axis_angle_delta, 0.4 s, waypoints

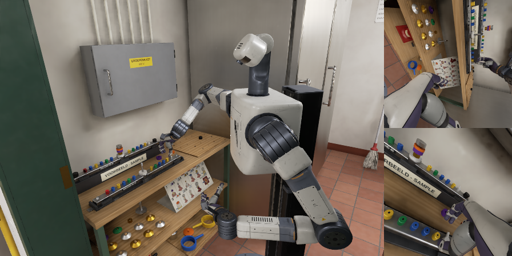R 431 -404 77, 7 -9 -99, 64 -76 12, 44, tips 15 17 124, 23 76 125, 7 75 125, -10 41 60, -22 40 54. L 215 -45 53, -29 -92 26, -64 38 66, 96, tips 15 12 123, 21 -106 124, 4 -106 125, -13 -107 122, -28 -104 102. Base. Camera 330 808 662, -4 -94 -34, -100 6 -4

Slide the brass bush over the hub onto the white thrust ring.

right position: 0.0 -15.9 2.6; rotation: 0.78 0.63 0.00 4.2; gripper: 4.2; thumb: 0.0 0.2 0.1; index: 0.0 0.0 0.0; middle: 0.0 0.0 0.0; ring: 0.0 0.0 0.6; little: 0.1 -0.1 0.5
left position: 0.0 -0.1 0.0; rotation: 0.99 0.17 0.03 0.1
base: 0.0 0.0 0.0
